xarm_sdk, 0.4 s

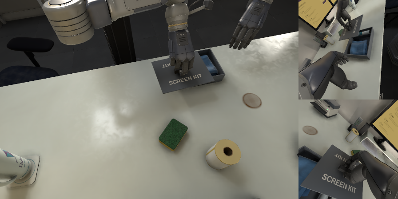R 495 64 842, 0 0 -100, 96 -27 0, 10, tips 15 32 124, 25 57 126, 6 58 125, -10 43 56, -22 42 51. L 470 347 837, 0 0 -100, -45 89 0, 75, tips 15 -2 125, 21 -92 125, 4 -92 125, -13 -92 121, -27 -92 108. Camera 798 -208 1296, -47 20 -86, 46 89 -5
right.set_servo_cartesian([494.6, 63.7, 842.2, 179.8, 0.2, 74.2])
right.set_gripper_position(93)
right.move_thumb(15.2, 32.2, 124.5)
right.move_index(24.9, 57.0, 125.9)
right.move_middle(5.7, 58.4, 125.1)
right.move_ring(-10.0, 43.2, 56.1)
right.move_little(-22.0, 41.6, 50.5)
left.set_servo_cartesian([470.2, 346.6, 836.9, 179.9, 0.0, -153.1])
left.set_gripper_position(662)
left.move_thumb(15.4, -2.0, 124.6)
left.move_index(21.0, -91.9, 125.4)
left.move_middle(3.7, -91.8, 125.1)
left.move_ring(-12.5, -92.1, 121.4)
left.move_little(-27.0, -92.4, 108.0)

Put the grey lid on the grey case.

right.set_servo_cartesian([475.9, 136.2, 832.3, 179.8, 0.0, 74.3])
right.set_gripper_position(0)
right.move_thumb(18.9, 55.6, 116.3)
right.move_index(21.5, 43.4, 120.6)
right.move_middle(5.5, 48.7, 119.8)
right.move_ring(-10.2, 43.5, 56.0)
right.move_little(-21.6, 41.6, 50.4)
left.set_servo_cartesian([470.1, 346.7, 837.1, 180.0, 0.0, -153.1])
left.set_gripper_position(664)
left.move_thumb(15.6, -2.5, 124.2)
left.move_index(21.1, -92.3, 125.5)
left.move_middle(3.8, -91.8, 125.1)
left.move_ring(-12.8, -92.2, 121.2)
left.move_little(-27.2, -94.1, 108.0)
